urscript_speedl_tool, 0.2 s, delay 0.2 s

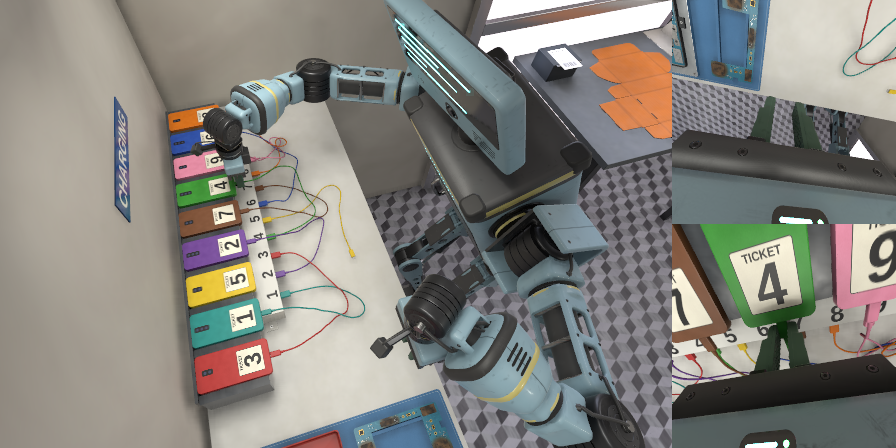R -275 897 703, -1 100 -2, -28 2 96, 11. L 143 765 201, -1 100 -2, -27 2 96, 23. Base. Camera 1857, 0 85 53, 100 0 0

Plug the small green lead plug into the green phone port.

speedl(in_tool([0.002, -0.001, -0.001, 0.00, 0.00, 0.00]), a=5) # right
rq_move(201) # right
speedl(in_tool([0.000, 0.000, 0.000, 0.00, 0.00, 0.00]), a=5) # left
rq_move(201) # left
set_base([0.000, 0.000, 0.00])
